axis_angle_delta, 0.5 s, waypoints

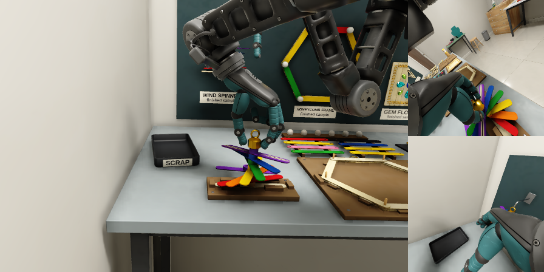R 465 -158 268, 29 26 -92, 67 -74 0, 96, tips 15 -12 123, 21 106 124, 4 106 125, -13 107 122. L 454 74 112, 0 0 -100, 96 -27 0, 26, tips 15 -26 124, 23 -68 125, 6 -67 125, -10 -40 66. Camera 571 639 300, -3 -95 -31, -100 2 3

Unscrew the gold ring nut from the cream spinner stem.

right position: 0.0 0.0 0.0
left position: 0.1 0.1 0.0; rotation: 0.01 0.01 1.00 13.0; gripper: 0.3; thumb: 0.1 -1.9 -0.5; index: -0.1 1.0 -0.2; middle: -0.1 1.0 -0.3; ring: 0.0 0.0 -0.3
